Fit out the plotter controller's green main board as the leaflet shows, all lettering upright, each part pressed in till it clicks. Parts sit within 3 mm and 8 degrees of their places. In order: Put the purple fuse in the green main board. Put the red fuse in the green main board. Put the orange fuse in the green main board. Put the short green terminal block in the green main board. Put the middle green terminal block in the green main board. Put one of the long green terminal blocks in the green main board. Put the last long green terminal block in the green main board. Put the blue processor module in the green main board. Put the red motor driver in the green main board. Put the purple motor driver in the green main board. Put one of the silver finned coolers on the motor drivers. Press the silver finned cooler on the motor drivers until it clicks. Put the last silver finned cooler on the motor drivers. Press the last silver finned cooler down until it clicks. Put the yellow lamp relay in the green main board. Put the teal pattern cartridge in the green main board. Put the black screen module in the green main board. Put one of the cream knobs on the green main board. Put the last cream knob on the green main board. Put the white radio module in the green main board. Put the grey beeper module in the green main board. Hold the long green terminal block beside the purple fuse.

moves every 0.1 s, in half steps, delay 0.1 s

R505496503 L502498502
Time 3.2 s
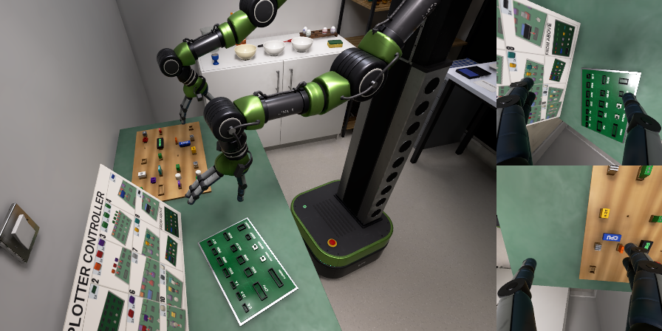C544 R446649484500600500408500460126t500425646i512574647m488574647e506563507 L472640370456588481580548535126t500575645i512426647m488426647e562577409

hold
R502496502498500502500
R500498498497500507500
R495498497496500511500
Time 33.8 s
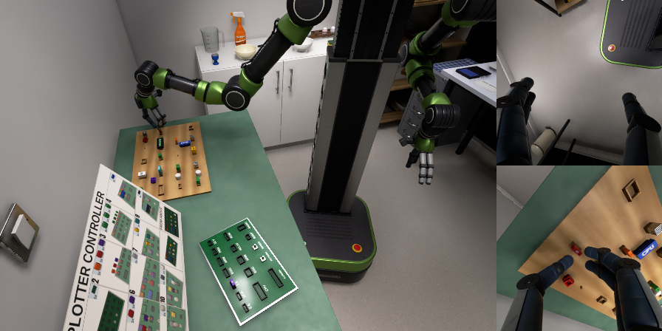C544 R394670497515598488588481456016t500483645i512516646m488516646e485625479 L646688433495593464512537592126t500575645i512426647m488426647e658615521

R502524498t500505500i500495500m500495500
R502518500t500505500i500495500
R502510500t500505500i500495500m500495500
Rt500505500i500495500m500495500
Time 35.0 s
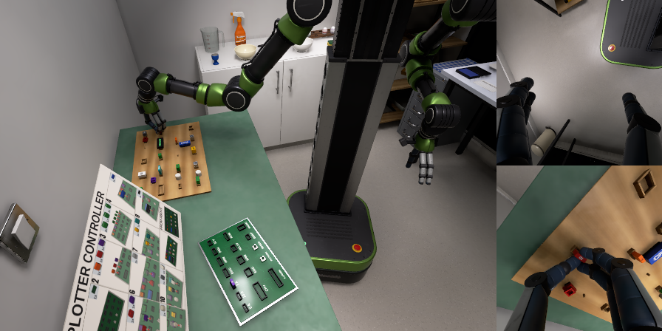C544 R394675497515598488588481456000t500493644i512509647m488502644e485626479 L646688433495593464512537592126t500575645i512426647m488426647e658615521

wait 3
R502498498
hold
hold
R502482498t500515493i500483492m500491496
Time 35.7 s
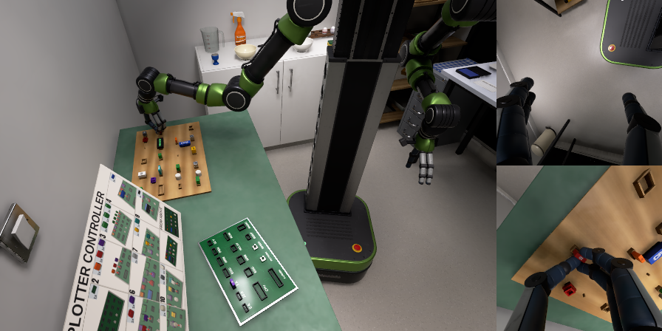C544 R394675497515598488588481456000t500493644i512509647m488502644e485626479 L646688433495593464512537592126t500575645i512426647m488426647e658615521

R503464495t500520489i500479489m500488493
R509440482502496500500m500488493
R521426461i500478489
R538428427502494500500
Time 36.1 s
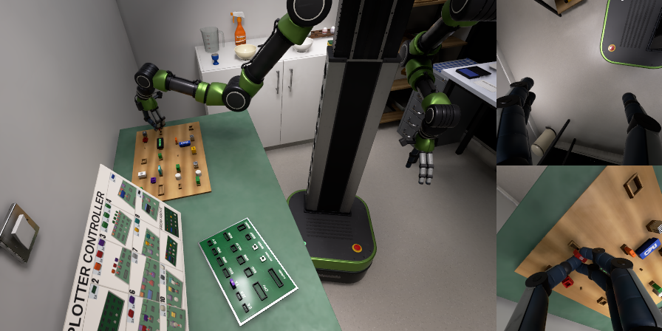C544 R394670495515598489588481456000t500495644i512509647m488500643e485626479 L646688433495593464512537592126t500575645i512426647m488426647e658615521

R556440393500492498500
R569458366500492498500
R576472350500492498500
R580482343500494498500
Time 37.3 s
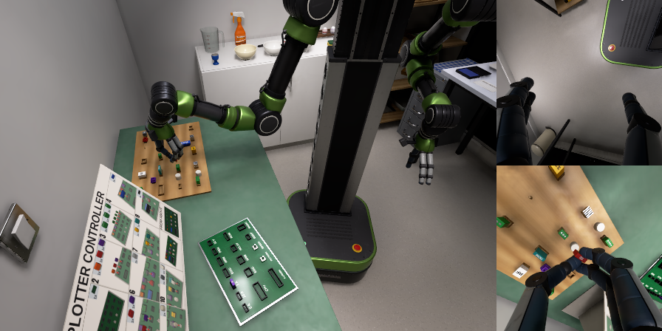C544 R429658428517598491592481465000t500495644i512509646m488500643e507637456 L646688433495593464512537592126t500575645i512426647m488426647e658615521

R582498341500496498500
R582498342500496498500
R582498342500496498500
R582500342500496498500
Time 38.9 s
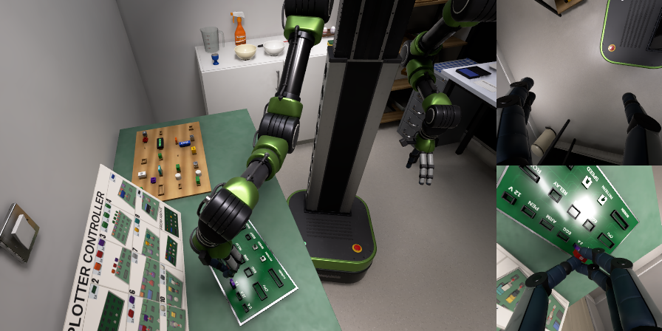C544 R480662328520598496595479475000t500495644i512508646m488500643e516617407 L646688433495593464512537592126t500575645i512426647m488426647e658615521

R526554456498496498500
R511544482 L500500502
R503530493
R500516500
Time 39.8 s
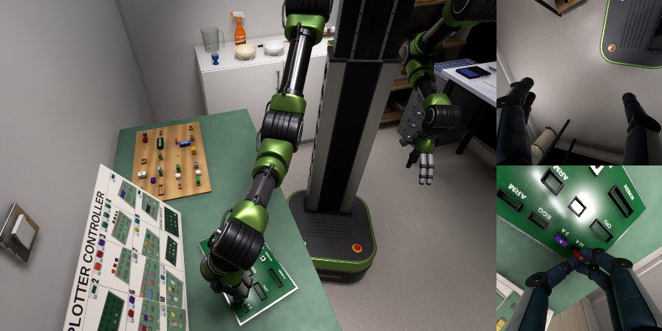C544 R484672320521598495595478477000t500495644i512508646m488500643e517611400 L646688433495593464512537592126t500575645i512426647m488426647e658615521

hold
hold
R501496504
hold
Ri500476486
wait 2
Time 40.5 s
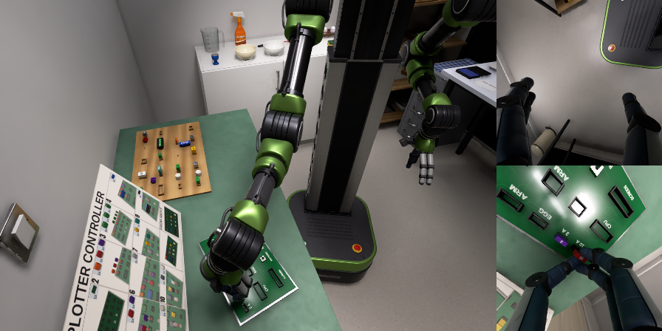C544 R484671320521598495595478477000t500495644i512508646m488500643e517611401 L646688433495593464512537592126t500575645i512426647m488426647e658615521

R499500504499500494500
R497500505496502489500
R497502505
hold
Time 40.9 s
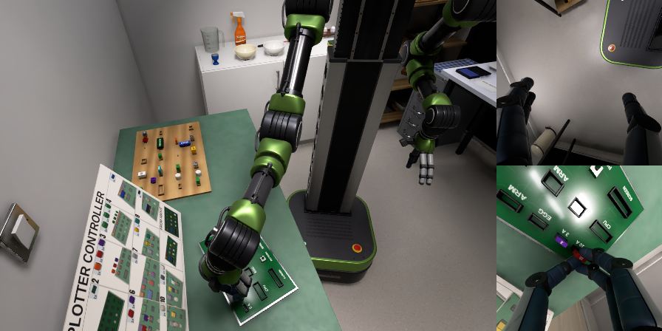C544 R484672320524597494594475477000t500495644i512508646m488500643e516611401 L646688433495593464512537592126t500575645i512426647m488426647e658615521

R500502502
hold
hold
Rt500516492i500475486
hold
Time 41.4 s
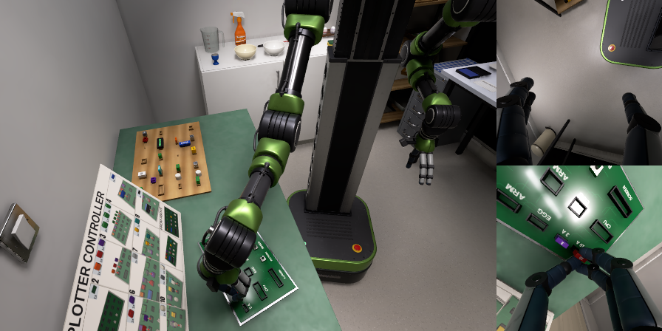C544 R484672320526596493594473477000t500495644i512508646m488500643e515611401 L646688433495593464512537592126t500575645i512426647m488426647e658615521

hold
R502500502502500502500
R502502502505502503500
R502502500505504503500
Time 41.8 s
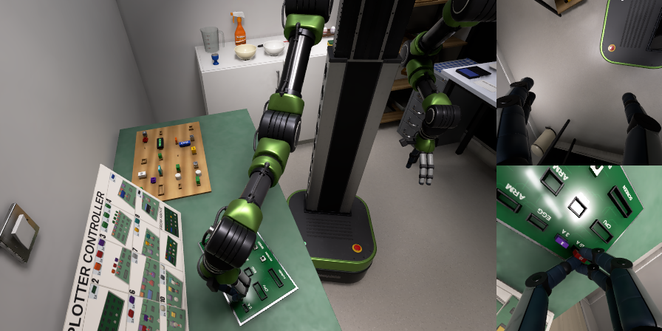C544 R484672320526596493594473477000t500494644i512508646m488500643e515611401 L646688433495593464512537592126t500575645i512426647m488426647e658615521

R502502500
R502504500
R500506502
R500506502
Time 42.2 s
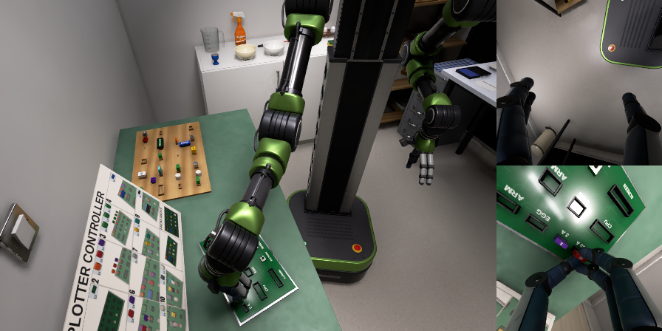C544 R484673320524597495593475475000t500494644i512508646m488500643e516610400 L646688433495593464512537592126t500575645i512426647m488426647e658615521

R501506504
hold
hold
hold
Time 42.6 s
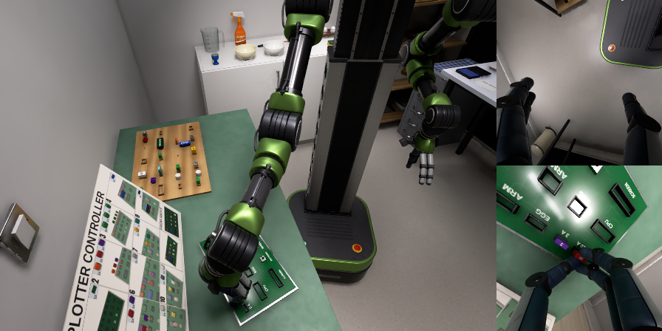C544 R484674320524597495593475475000t500494644i512508646m488500643e516609400 L646688433495593464512537592126t500575645i512426647m488426647e658615521

R500504502
R500510502
R502514502
R503518504
R503522504
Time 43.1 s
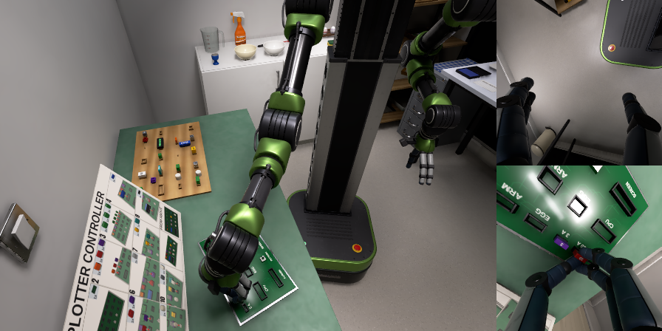C544 R484674320524597495593475475000t500494644i512508646m488500643e515609399 L646688433495593464512537592126t500575645i512426647m488426647e658615521

R501524504
R501528504
R501526504t500520488i500480491
R500500500
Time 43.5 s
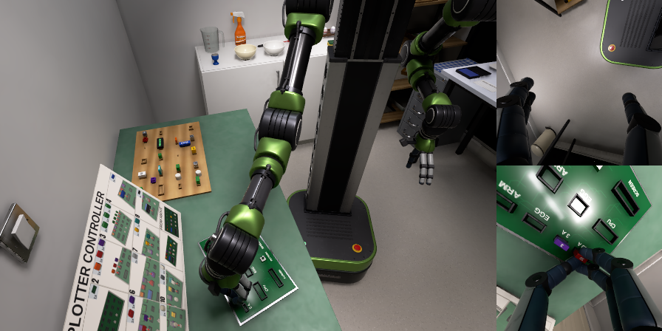C544 R484675320524597495594475475000t500495643i512509646m488500643e515609399 L647688433495593464512537592126t500575645i512426647m488426647e658615521

R500500502
hold
hold
hold
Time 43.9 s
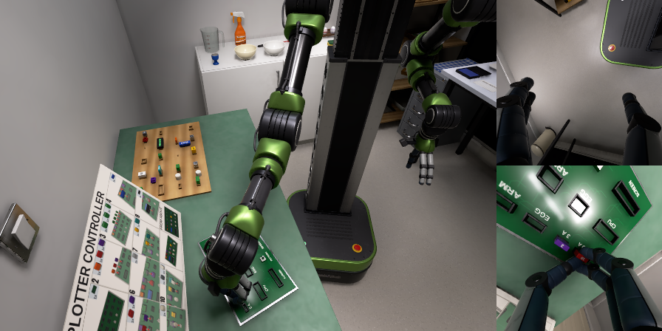C544 R484676320524597495593475474000t500496642i512510647m488500643e515609399 L646688433495593464512537592126t500575645i512426647m488426647e658615521

hold
R502500502t500518490i500480490
R503498504t500509496i500490496m500495498
Rt500499500i500500501m500501500
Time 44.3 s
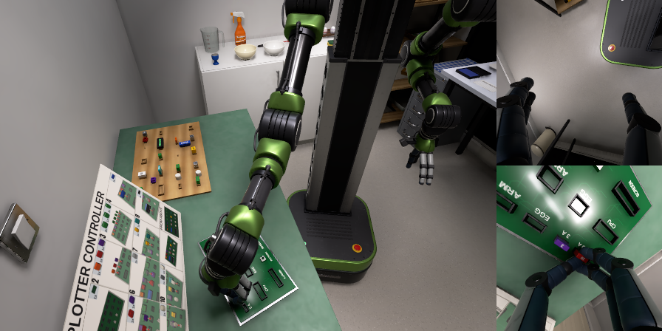C544 R484676320524597495593475474000t500496642i512510647m488500643e515609399 L646688433495593464512537592126t500575645i512426647m488426647e658615521

R505498503t500499500i500502500m500502500
R506498501t500498500i500503500m500502500
Rt500497500i500504499m500503500
Rt500493501i500504499m500508501
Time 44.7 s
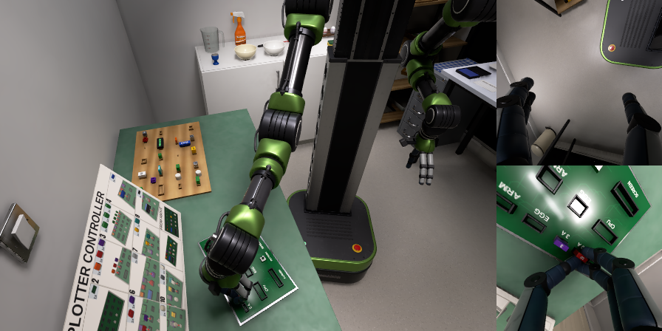C544 R484675320524597495593475475000t500494643i512512647m488502643e516609400 L646688433495593464512537592126t500575645i512426647m488426647e658615521

Rt500490501m500510502
Rt500489503i500501500m500509503
R500500502m500506502
Rt500498501
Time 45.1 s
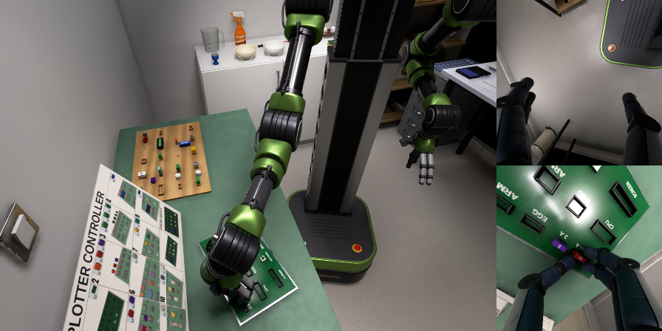C544 R485675320524597495593475475011t500485644i512515646m488511645e516610400 L646688433495593464512537592126t500575645i512426647m488426647e658615521

Rt500501500
R498498500t500502500m500502500
R496498499
hold
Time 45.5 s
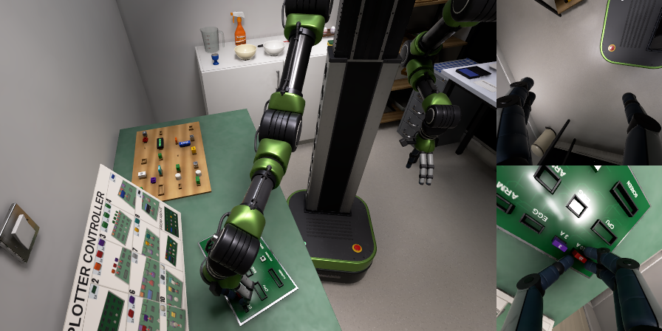C544 R484675320524597495593475475014t500483645i512515647m488514646e516609400 L646688433495593464512537592126t500575645i512426647m488426647e658615521

hold
R498498500
R500498502
hold
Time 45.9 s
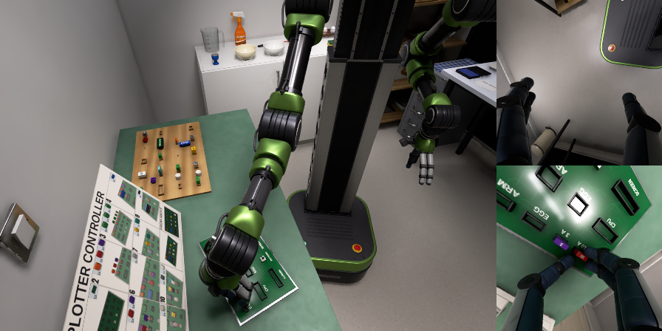C544 R484676319524597495593475475014t500484645i512515647m488515646e515609399 L646688433495593464512537592126t500575645i512426647m488426647e658615521

R503498504
hold
R503498504
hold
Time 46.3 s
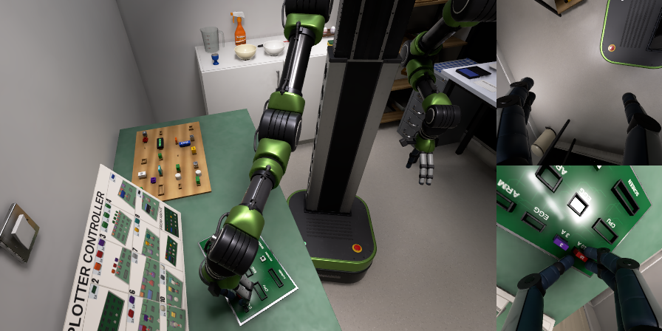C544 R484675320524597495593475475014t500484645i512515647m488515646e515609399 L646688433495593464512537592126t500575645i512426647m488426647e658615521

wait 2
R500482502
R499464506t500499500
R491448524498502500500
R482444551496504501500
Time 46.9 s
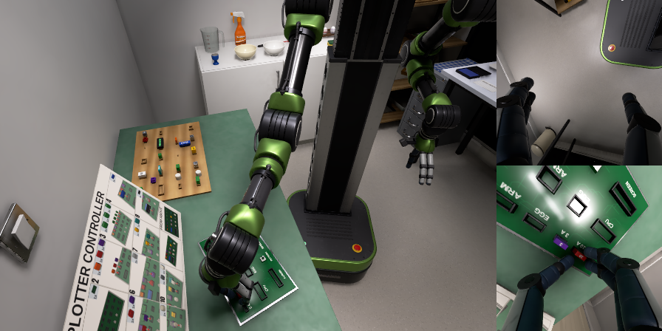C544 R484673320524597495594475475015t500484645i512515647m488515646e516609400 L646688433495593464512537592126t500575645i512426647m488426647e658615521

R465450587496506501500
R452462618496508501500
R441474643496506501500
R436482656496506501500
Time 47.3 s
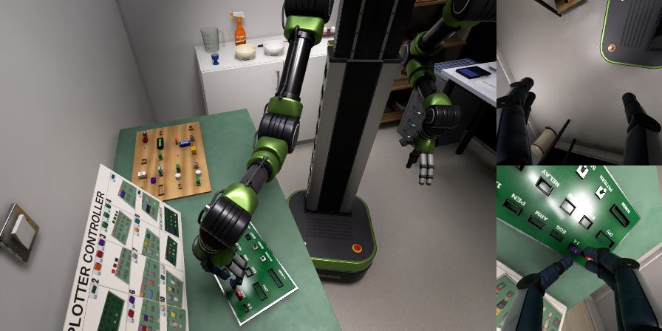C544 R479666331523597492593475472015t500483645i512515647m488515646e515619409 L646688433495593464512537592126t500575645i512426647m488426647e658615521

R433488663496506501500
R434492666
R434496666498504500500
R434496666498504500500
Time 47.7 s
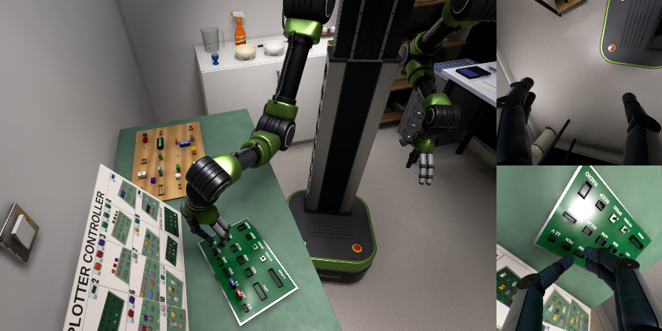C544 R468663355523597489592475470015t500483645i512515647m488515646e515630427 L646688433495593464512537592126t500575645i512426647m488426647e658615521

R434496666498504500500
R433496665
R433498665498504500500
R433498665
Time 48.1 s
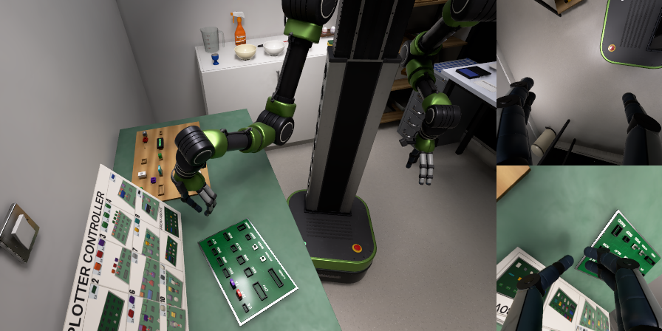C544 R457663382522597486591474469015t500483645i512515647m488515646e515637442 L646688433495593464512537592126t500575645i512426647m488426647e658615521

R433498665498504502500
R433498665498504502500
R433500663498504502500
R433500663498504502500
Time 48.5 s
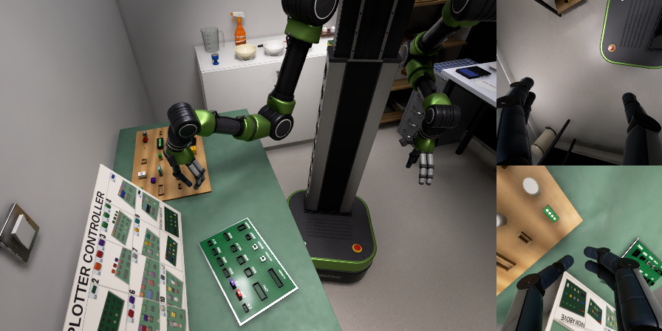C544 R446663408522596485591474467015t500483645i512515647m488515646e516639453 L646688433495593464512537592126t500575645i512426647m488426647e658615521

R433500665500504502500
R433500665498504502500
R433500663498506500500
R433500663
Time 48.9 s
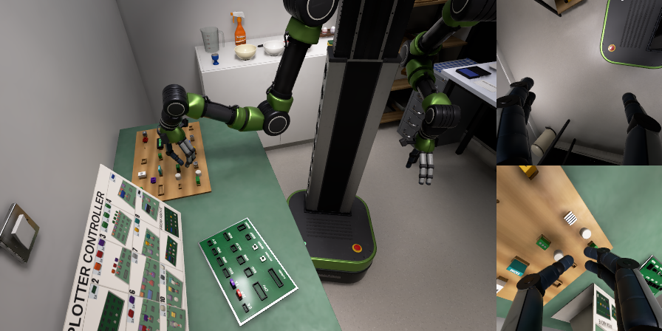C544 R434663434521596483590474465015t500483645i512515647m488515646e514640460 L646688433495593464512537592126t500575645i512426647m488426647e658615521

R433500663498506502500
R435502660498506502500
R440504647496506503500
R449508631496506503500
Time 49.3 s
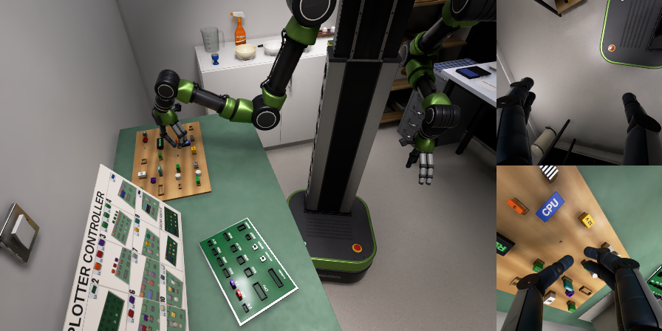C544 R423663460520596480589474463015t500483645i512515647m488515646e507638467 L646688433495593464512537592126t500575645i512426647m488426647e658615521

R461516600496506503500
R474524571498506502500
R486524540498504502500
R494520520
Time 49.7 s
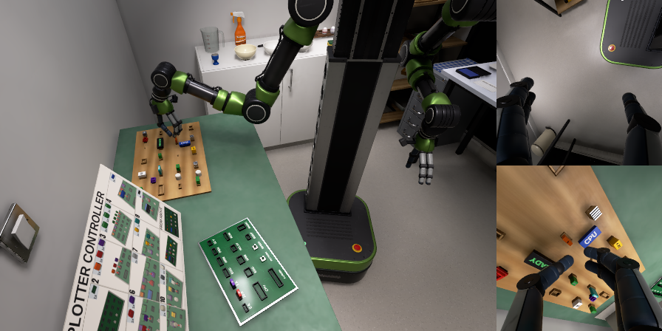C544 R415666478519596477588473461015t500483645i512515647m488515646e502635473 L646688433495593464512537592126t500575645i512426647m488426647e658615521

hold
hold
hold
hold
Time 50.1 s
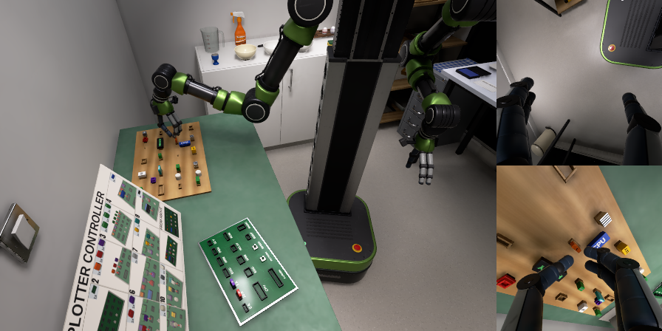C544 R414668480518596477588474460015t500483645i512515647m488515646e502635474 L646688433495593464512537592126t500575645i512426647m488426647e658615521

hold
hold
R502498498
R503500495
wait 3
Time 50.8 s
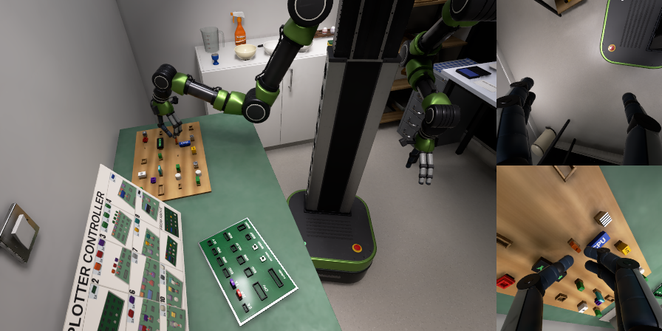C544 R414669480518596477588474460015t500483645i512515647m488515646e502636474 L646688433495593464512537592126t500575645i512426647m488426647e658615521

R502498500
hold
R502500500
R504508499500502500500
R504518499
R504526499
R502528500t500504500i500496500m500497500
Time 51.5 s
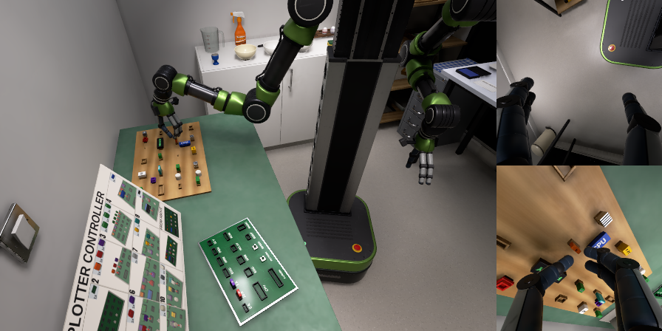C544 R415670480518596477588474459015t500483645i512515647m488515646e502636474 L646688433495593464512537592126t500575645i512426647m488426647e658615521

R502524500t500505500i500495500m500496500
R502518500t500505500i500495500
Rt500505500i500495500m500496500
Rt500505500i500495500m500496500
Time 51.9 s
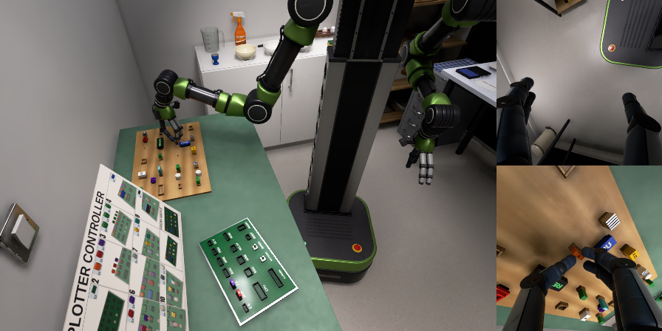C544 R415674480518596477587474459008t500487645i512511647m488512646e503636473 L646688433495593464512537592126t500575645i512426647m488426647e658615521

Rt500505500i500495500m500496500
Rt500500499i500499499m500496500
Rt500499499m500496500
Rt500503499i500496499m500499500
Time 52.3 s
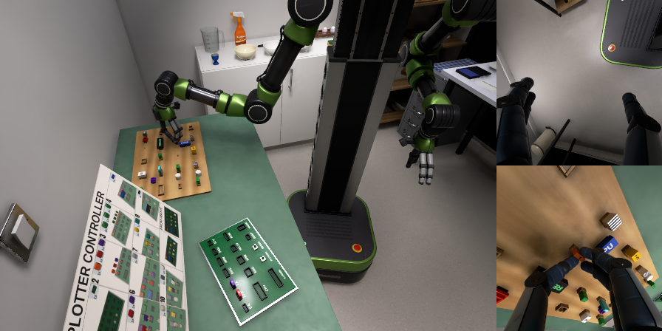C544 R415675480518596477587474459001t500491646i512509648m488508646e504636473 L646688433495593464512537592126t500575645i512426647m488426647e658615521

Rt500509497i500493498m500497498
Rt500513495i500489496m500494497
Rt500513494i500488494m500493496
Rt500511495i500487494
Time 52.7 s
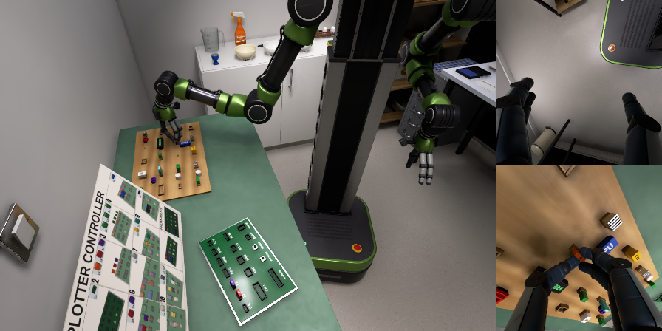C544 R415675480518596477587474459000t500493645i512509647m488504645e504636473 L646688433495593464512537592126t500575645i512426647m488426647e658615521

Rm500496498
hold
R502490500t500516491i500482491m500492496
R502474500t500521488i500478489m500488494
R506452491i500477489
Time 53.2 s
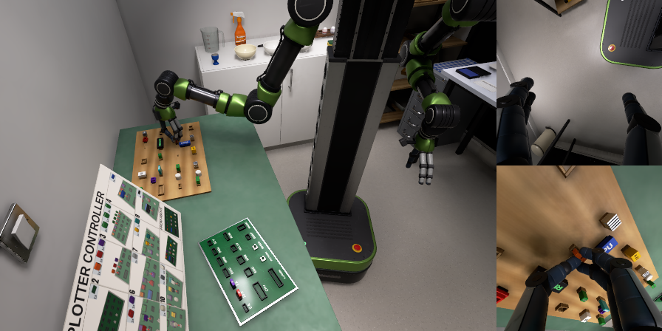C544 R415674480518596477587474459000t500495644i512509647m488502644e504636473 L646688433495593464512537592126t500575645i512426647m488426647e658615521

R513432473502498500500i500477488
R525428442502494500500t500519489
R542436406502492498500
R556452374500492498500
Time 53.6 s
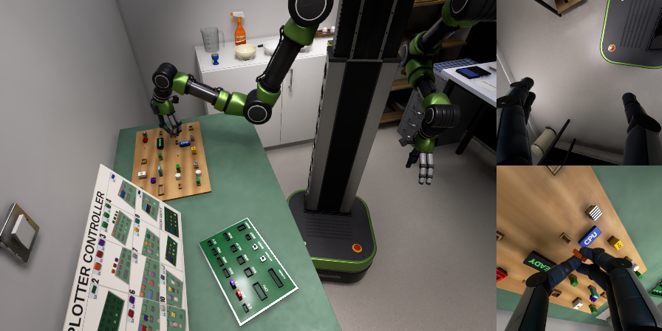C544 R417665475518596478588474461000t500495644i512509647m488500643e503636472 L646688433495593464512537592126t500575645i512426647m488426647e658615521

R566466354500492498500
R570478343500492498500
R572486341
R573492338500494498500
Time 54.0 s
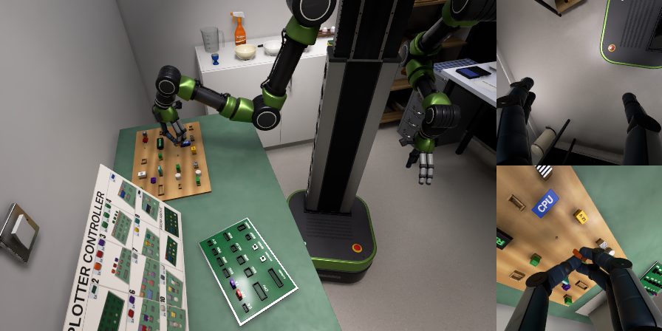C544 R427659452520596479590474464000t500495644i512509647m488500643e508638466 L646688433495593464512537592126t500575645i512426647m488426647e658615521

R573494338
R573494338500496498500
R571494339500496498500
R574496340500494498500i500476487
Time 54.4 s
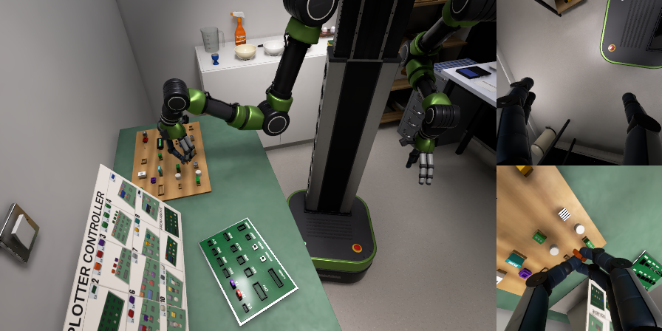C544 R439658426521596480590474466000t500495644i512509647m488500643e514640459 L646688433495593464512537592126t500575645i512426647m488426647e658615521

R572498341
R573498338500496498500
R571498339500496498500
R573498338500496500500
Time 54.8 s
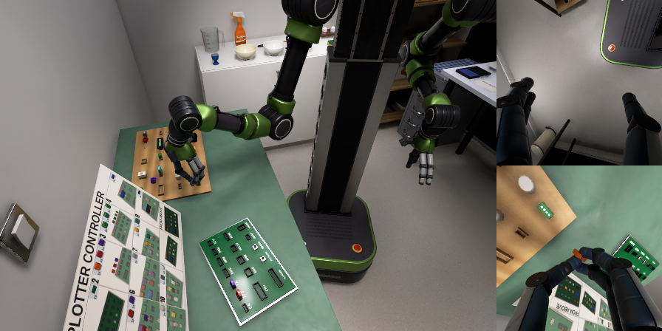C544 R450658400522596481591473469000t500495644i512509647m488500643e516639452 L646688433495593464512537592126t500575645i512426647m488426647e658615521

R573498338500494500500
R573498338
R573500338500496498500
R574500340500496498500
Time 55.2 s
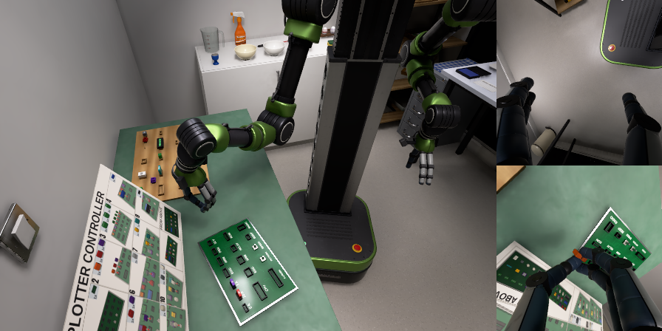C544 R461658374522596483592473471000t500495644i512509647m488500643e515636440 L646688433495593464512537592126t500575645i512426647m488426647e658615521

R572502341500494498500t500518490i500475487
R572502341
R572504341498494500500
R572506341498494500500
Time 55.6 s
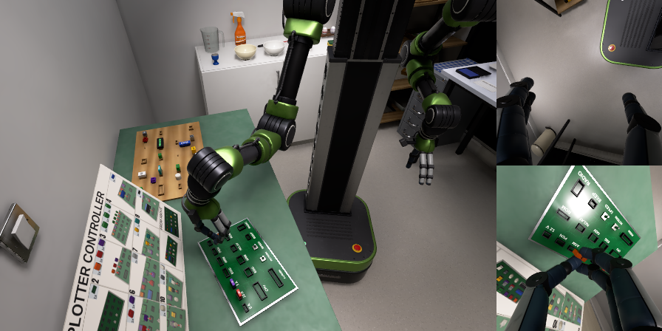C544 R473659348524596484592473473000t500495644i512509647m488500643e515630426 L646688433495593464512537592126t500575645i512426647m488426647e658615521

R571510345500492498500
R567520356500492498500
R559532376500492498500
R544544407
